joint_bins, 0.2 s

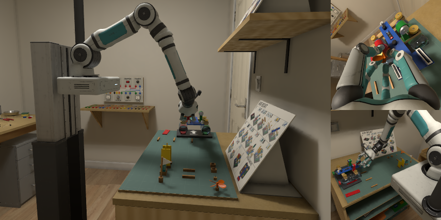R joints 2 53 103 75 60 27, 568 197 1015, 2 84 -54, -1 -54 -84, 41, tips 0 -29 147, 16 -4 149, 17 23 146, -17 23 146, -16 -5 150. Torso joints 861. Base. Camera 600 -1149 1245, -12 98 -15, 99 12 1

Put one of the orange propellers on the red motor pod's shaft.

127 128 128 129 127 128 67 128 128 128 128 128 128 128 128 128 128 128 128 128 128 128 128 128 128 128
